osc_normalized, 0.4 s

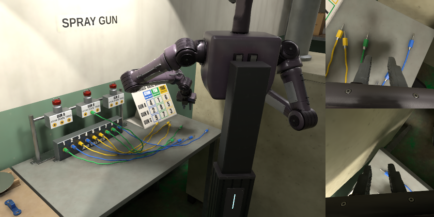R 354 -173 215, 45 6 -89, -89 12 -44, 28. L 417 137 194, 46 -19 -87, -38 -92 0, 28. Base. Camera -1105 417 846, 91 -8 -40, -7 -100 3

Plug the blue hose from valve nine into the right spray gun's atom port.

[0.000, -0.003, 0.000, 0.000, 0.000, 0.000, 0.48, 0.049, -0.545, -0.269, 0.001, 0.006, -0.260, 0.48, 0.000, 0.000, 0.000]
